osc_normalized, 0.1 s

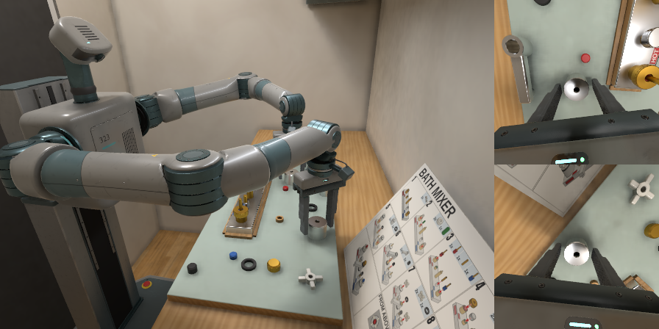R 707 -8 53, 0 0 -100, -82 -58 0, 69. L 603 285 54, 0 0 -100, -97 -26 0, 69. Base. Camera 713 -698 556, -25 87 -42, 97 25 -5

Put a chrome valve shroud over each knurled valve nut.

[0.000, -0.002, 0.001, -0.003, 0.001, 0.001, 0.28, 0.000, 0.004, 0.001, 0.015, -0.010, 0.000, 0.28, 0.000, 0.000, 0.000]
